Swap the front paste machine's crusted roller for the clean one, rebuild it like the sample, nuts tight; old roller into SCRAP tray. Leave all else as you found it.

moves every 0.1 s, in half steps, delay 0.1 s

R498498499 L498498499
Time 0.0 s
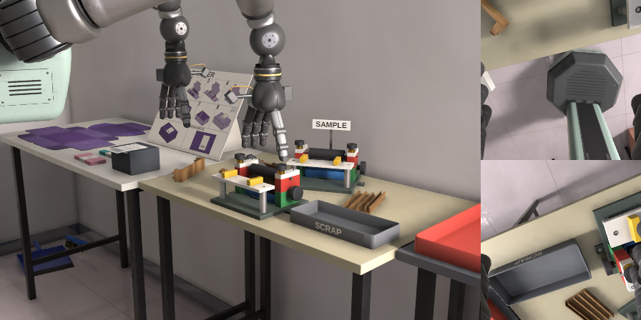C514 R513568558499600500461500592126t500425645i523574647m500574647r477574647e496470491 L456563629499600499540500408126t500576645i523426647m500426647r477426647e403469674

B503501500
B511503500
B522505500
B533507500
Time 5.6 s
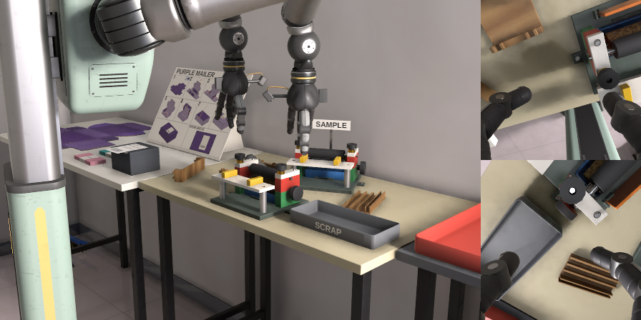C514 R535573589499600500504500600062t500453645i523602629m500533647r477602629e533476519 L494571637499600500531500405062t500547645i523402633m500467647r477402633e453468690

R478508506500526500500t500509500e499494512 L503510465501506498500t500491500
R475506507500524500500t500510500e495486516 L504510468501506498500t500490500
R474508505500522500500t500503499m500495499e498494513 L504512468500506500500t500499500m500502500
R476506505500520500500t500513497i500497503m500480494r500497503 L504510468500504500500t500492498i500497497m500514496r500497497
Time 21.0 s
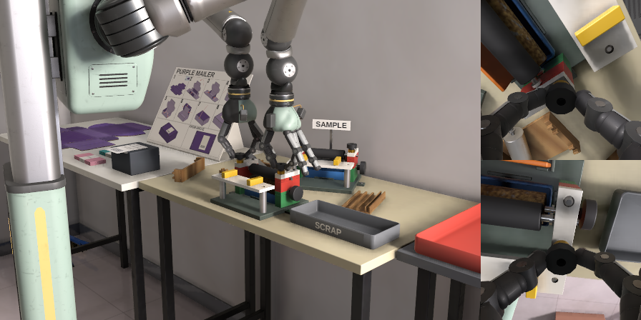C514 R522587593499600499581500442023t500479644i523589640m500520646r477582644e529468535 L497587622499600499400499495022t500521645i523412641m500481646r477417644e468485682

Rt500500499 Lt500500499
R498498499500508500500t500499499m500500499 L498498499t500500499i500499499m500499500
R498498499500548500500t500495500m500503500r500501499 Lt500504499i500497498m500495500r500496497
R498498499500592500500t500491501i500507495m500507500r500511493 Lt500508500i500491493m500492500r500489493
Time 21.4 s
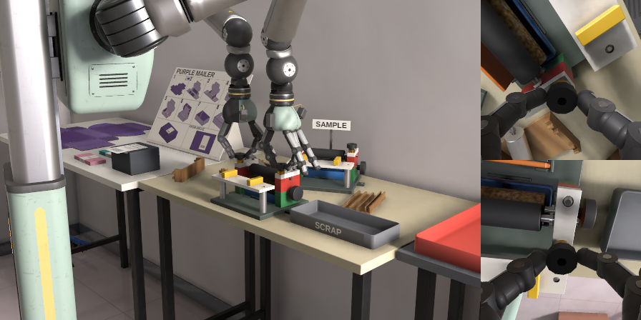C514 R522587593499600499577500436026t500478644i523589640m500521646r477582644e529468534 L497587622499600499400499496026t500523645i523412641m500480646r477416643e468485682

R498498499500614500500t500493501i500509493m500507501r500513492 L498498499500510500500t500509500i500490493
R498500499498616499500i500507495r500513491 L498498499500526500500t500505500i500490493r500489492
R498500499498610499500i500504497m500502500r500512491e508524496 L497500500500554500500i500492494r500491493e502486494
R498498499498604499500i500504497r500509493 L497500500500584500500r500492494
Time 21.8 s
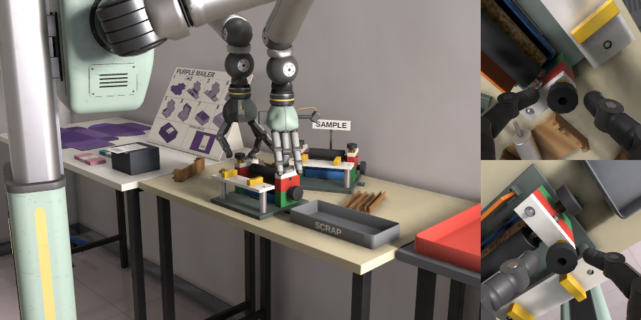C514 R522587593499600499505499400039t500471644i523595636m500528647r477594636e532474531 L497587622499600499400499510040t500530644i523401633m500473646r477404635e468485682

R498498499498586499500i500504496 L498498499501604498500i500497497
R498500499500570500500i500504496r500503497 L497498498501612498500e503480490
R498498499501560498500i500504497 L498498499500616500500r500498498
R497498498500558500500r500501499 L498498499500618500500
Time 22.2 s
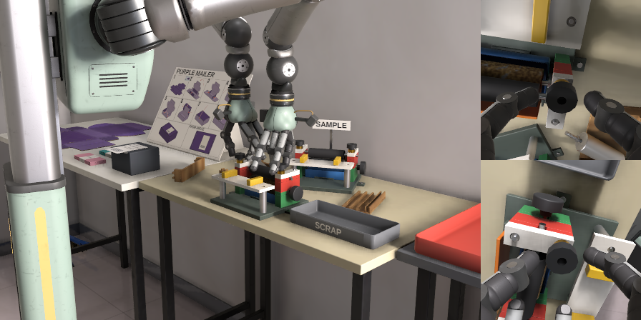C514 R523587593499600499446499416040t500471645i523596635m500528646r477601630e533478530 L497587622500600500436500577040t500530644i523398630m500472646r477399631e469480680

R496498499500558500500e502510501 L497498500500618500500e502478491
R499498502500562500500i500504496r500503498 L497498500500616500500r500497497
R497498500498576499500i500504496r500503497 L497498500500614500500
R498500499498592499500r500502498 L498498499500606500500e501480488
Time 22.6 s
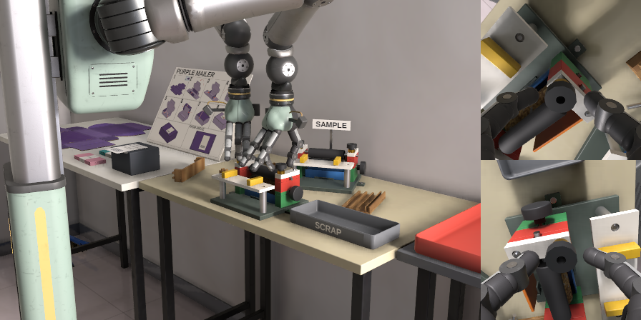C514 R522586593499600500414499449040t500471645i523599633m500528646r477601631e534480529 L497586622499600500519501598040t500530644i523398629m500472646r477399631e469476678

R498500499500606500500 L498500499500590500500
R498498499500612500500e504518495 L498498499500570500500
R498498499498616499500e500498503 L498498499500560500500
R497498500498616499500e499496504 L498498499500558500500
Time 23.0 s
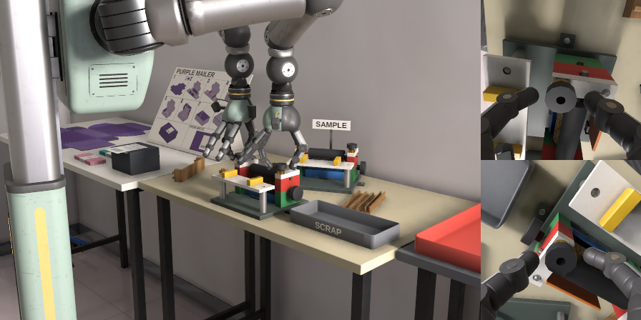C514 R523587593499600499404499527040t500471645i523598633m500528646r477603629e535485527 L497586622499600500573501568040t500530644i523398629m500472646r477399631e469472676

R497498500500616500500e500504500 L497500500500558500500
R498498499500614500500e499496502 L498498499498560499500
R498498499500614500500 L498498499498572499500
R497498498498612499500e502508501 L498498499501586498500e502482487
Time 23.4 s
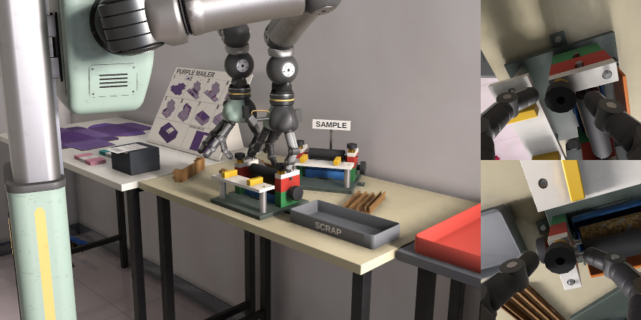C514 R523586593499600499459500591040t500471645i523598633m500528646r477603629e534484528 L497586622499600499596501528040t500530644i523398629m500472646r477399631e469470674

R497500498498594499500e499496504 L497498500501600498500
R498498499500570500500e497492508 L498498499500612500500
R497498500500546500500 L497500500500616500500
R498498499500528500500 L497500500500614500500e502492491
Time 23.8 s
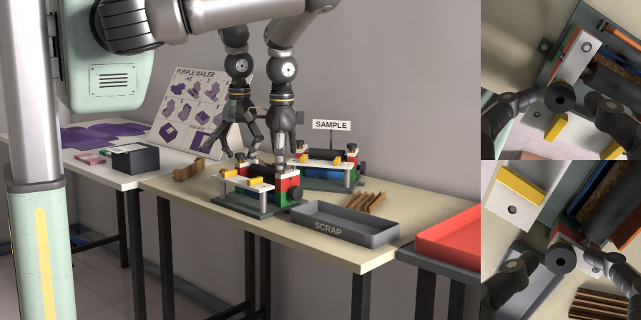C514 R522587593499600499521501598040t500471645i523598633m500528646r477603629e534484528 L497587622499600500588500452040t500530644i523398629m500472646r477399631e469465671

R498498499500528500500 L498498499500616500500e501498498
R498498499500534500500 L498498499500610500500
R497500500500524500500 L498498499500570500500
hold
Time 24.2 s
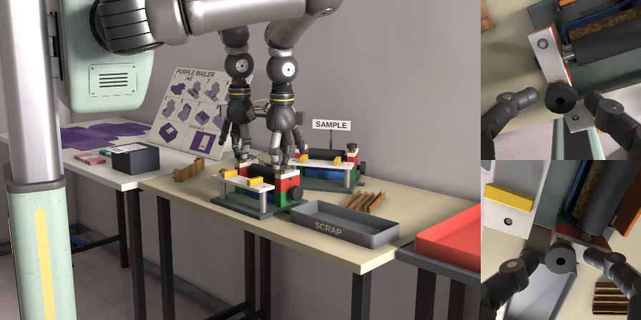C514 R522587593499600499542501591040t500471645i523598633m500528646r477603629e535485527 L497587622499600500526500403040t500530644i523398629m500472646r477399631e469463669

hold
hold
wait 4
R498500499501500498500t500503500m500497500 L499500502t500498500m500503500r500498498
Rt500506500m500494500 Lt500494500m500507500
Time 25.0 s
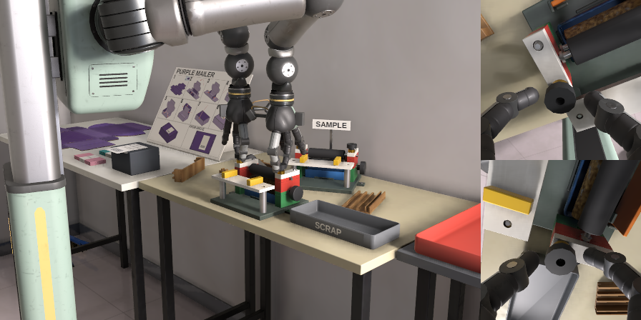C514 R522587593499600499543501590040t500471645i523598633m500528646r477603629e535485527 L497586622499600500522500403040t500530644i523398629m500472646r477399631e469463669

Rt500509500m500491500 Lt500491500m500510500
Rt500510500m500489500 Lt500489500m500510500
R498498499500502500500t500507498i500503497m500489497r500498502 Lt500490500m500505500
R498498499500498500500t500517493i500501499m500474488r500494505 L498498499500494500500t500501501m500501500
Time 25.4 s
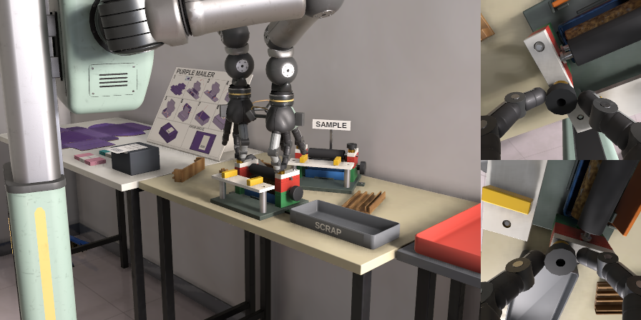C514 R522587593499600500543501590026t500477645i523598633m500521646r477603629e535486527 L497587622499600500522500403026t500523644i523398629m500480647r477400632e469463669

R497498500500482500500t500527486i500498502m500460476 L497500500500452500500t500490496i500502502m500519492r500499499
R497498500500468500500t500530485i500496503m500457473r500494505 L497500500500408500500t500479490i500506505m500536481r500502501
R497496500500468500500t500530485i500495504m500457473r500494505 L497498500500386500500t500469484m500546470r500505504e500522517
R497496500500474500500i500495504r500494505 L498498499500384500500i500506505m500544471r500506505
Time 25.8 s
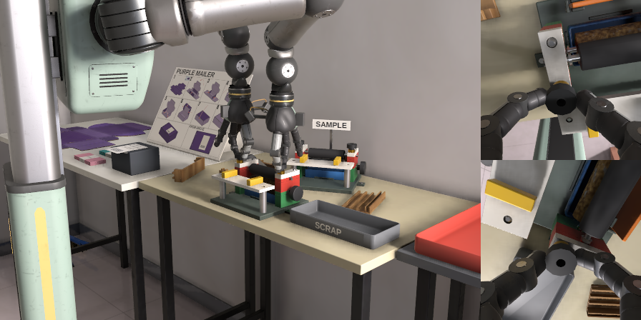C514 R522587593499600500532501595021t500480644i523596635m500518645r477597634e535485527 L497587622499600499555500417022t500521644i523399631m500482646r477402633e469466671

R498496499501462498500i500495504r500493505e496488509 L500498497501384498500t500470484i500506505m500545471r500505503
R498496499501444498500 L500496497501386498500i500507505r500503502
R497496500500420500500 L498496499500396500500i500507505r500502502e499520512
R497496500500396500500r500497502 L500496497500404500500i500507504r500506503
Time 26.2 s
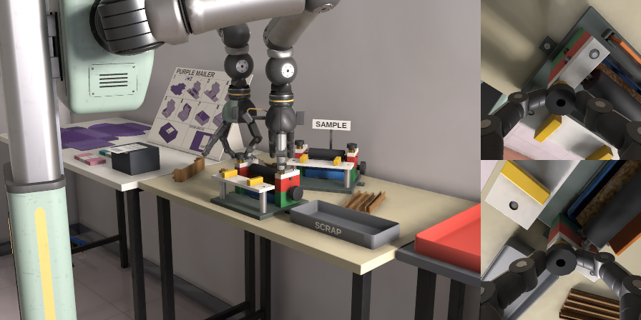C514 R522587593500600500502500600021t500480644i523590640m500518645r477590639e534483528 L497587622499600500599501488020t500520644i523407637m500482646r477410639e469470675

R497496500500388500500e493474512 L500496497500422500500i500507504r500504503
R497496500500384500500r500497502 L501496498500434497500t500471485i500506504r500501501
R497496500500386500500 L501496498500442497500i500506503
R497496500500384500500e492474511 L501496498500442500500
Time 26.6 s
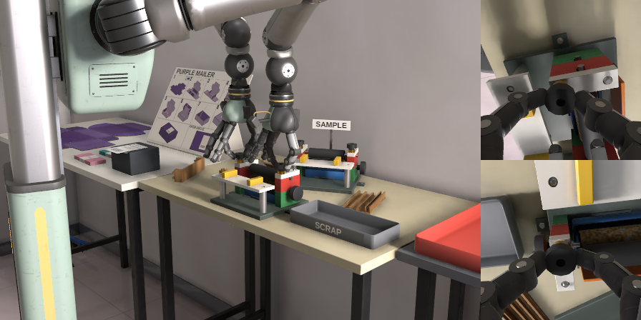C514 R522587593499600500428500570021t500480644i523587641m500518645r477587641e533478530 L497587622499600499588501548020t500520644i523415642m500482646r477415642e469474677

R497496500500382500500 L501496498500440500500i500502501m500545470e500508503
R497496500500384500500 L501496498501438498500i500503501
R497496500500388500500 L501496498501420498500
R497496500500400500500e490476513 L501496498501400498500e500516507
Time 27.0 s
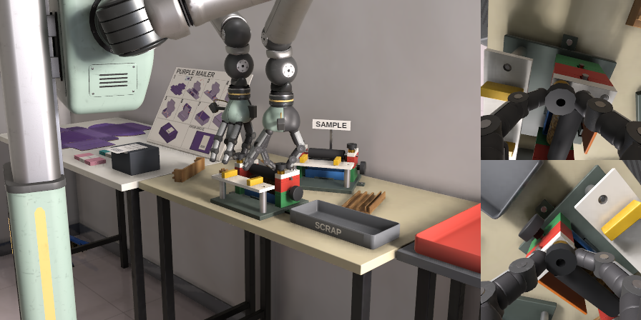C514 R522587593499600499401499489021t500480644i523587641m500518645r477586642e531473532 L497587622499600499557501582020t500520644i523419644m500482646r477413641e469476678

R497496500500420500500 L501496498501392498500
R498496499500434500500 L500496500500386500500
R497496500502440501500 L502496501500384500500e497520510
R497496500500442500500e499496502 L502496501500382500500
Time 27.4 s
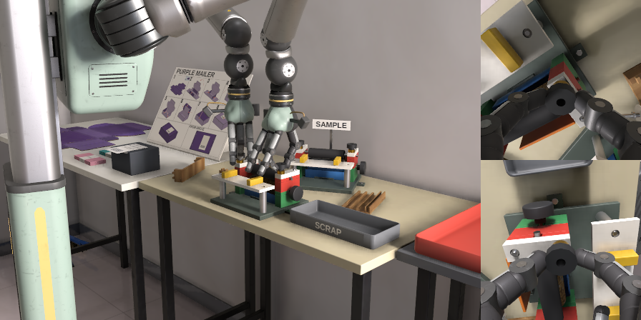C514 R522587593499600499427499432021t500480644i523587641m500518645r477586642e529469534 L497587622499600499481501598020t500520644i523421645m500482646r477413641e468481680

R497496500501442498500e502504497 L502496501501384498500
R497496500500438500500 L502496501503384500500
R498496499500422500500 L500496500502390501500e502514501
R498496499500404500500e501502498 L500496500500402500500
